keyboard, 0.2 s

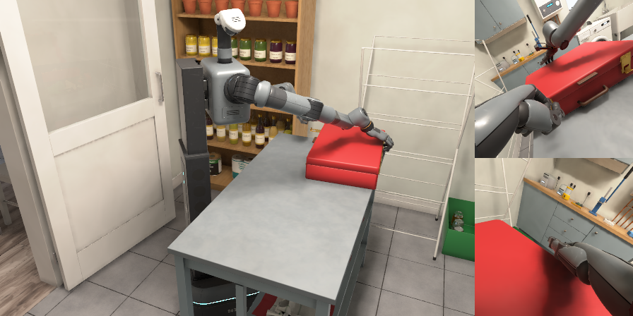R 690 865 1858, 8 98 19, 97 -3 -25, 0, tips 67 95 79, 27 81 104, 6 84 111, -16 79 106. L 355 821 2075, 4 98 -21, -92 11 38, 0, tips 38 -63 102, 25 -43 66, 6 -40 65, -13 -37 60. Base. Camera 1748, -1 44 90, 100 2 0

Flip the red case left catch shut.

R> a5 w3 L> a1 f4
